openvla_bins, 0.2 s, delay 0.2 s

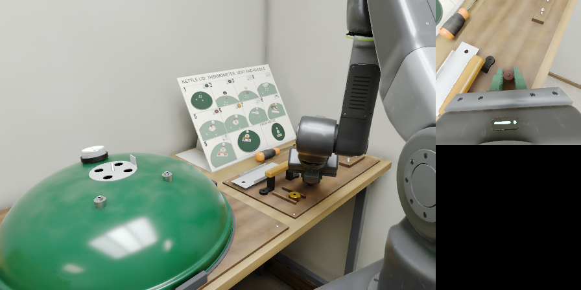R 247 86 836, 22 47 86, 95 8 -29, 23. Camera 410, -2 -93 -36

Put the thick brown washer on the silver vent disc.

124 112 122 128 127 127 1
